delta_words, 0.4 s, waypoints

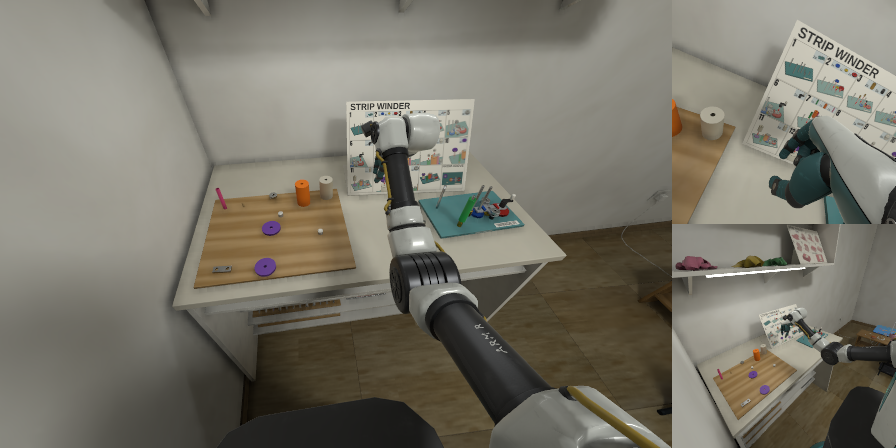R 121 449 627, -21 98 2, 2 -2 100, 14, tips 15 26 124, 15 67 126, 7 44 74, -10 40 66, -21 39 59. Base. Head -8 43. Camera 598, 0 72 69, 100 -1 0

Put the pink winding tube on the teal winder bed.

R left 52 down 8 away 14 tipnear 1 close 1t500501500i500501500m500500500r500500500l500500500 B500500500
